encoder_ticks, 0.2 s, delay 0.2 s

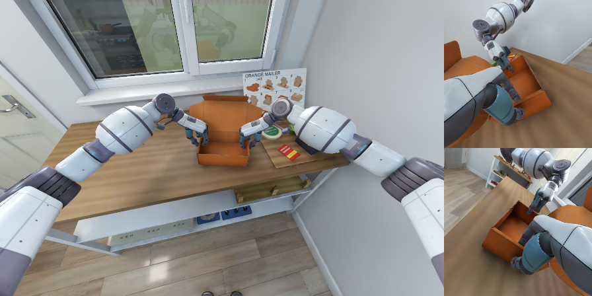R joints 74 44 -64 90 101 -65 -57, 696 -124 54, 0 10 -100, 1 100 10, 5, tips 21 37 153, 25 69 154, 9 56 79. L joints 68 40 -52 92 93 -73 -53, 695 108 75, -1 -9 -100, -1 100 -9, 4, tips 21 -40 152, 25 -72 153, 9 -56 79. Torso joints 512. Base. Head 0 48. Camera 173 0 621, 67 0 -74, 0 -100 0
2894,2551,1324,3076,3196,1313,1398,5,21,37,153,25,69,154,9,56,79,2827,2501,1459,3089,3111,1222,1449,4,21,-40,152,25,-72,153,9,-56,79,512,0,0,2048,2048,2595

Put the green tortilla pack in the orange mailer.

2923,2563,1344,3106,3206,1280,1436,19,21,30,154,23,83,155,9,56,87,2863,2507,1478,3113,3128,1182,1491,16,21,-32,153,23,-82,154,9,-54,89,512,0,0,2048,2048,2595
